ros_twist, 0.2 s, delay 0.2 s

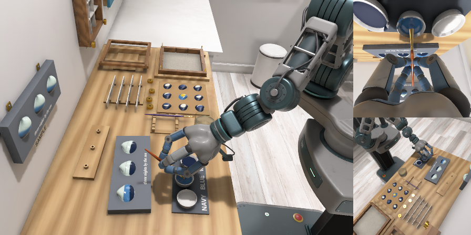R 580 122 89, 73 11 -68, 38 76 53, 12, tips 0 -15 156, 15 0 157, 0 17 156, -14 0 157. Base. Camera 563 620 670, 1 -77 -64, -99 -7 8

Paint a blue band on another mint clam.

twist: {linear: {x: 0.000, y: 0.000, z: 0.039}, angular: {x: 0.00, y: 0.00, z: 0.00}}
gripper: {position: 0.000}
thumb: {thumb_x: 0.000, thumb_y: 0.000, thumb_z: 0.000}
index: {index_x: 0.000, index_y: 0.000, index_z: 0.000}
middle: {middle_x: 0.000, middle_y: 0.000, middle_z: 0.000}
ring: {ring_x: 0.000, ring_y: 0.000, ring_z: 0.000}
cmd_vel: {linear: {x: 0.000, y: 0.000}, angular: {z: 0.00}}
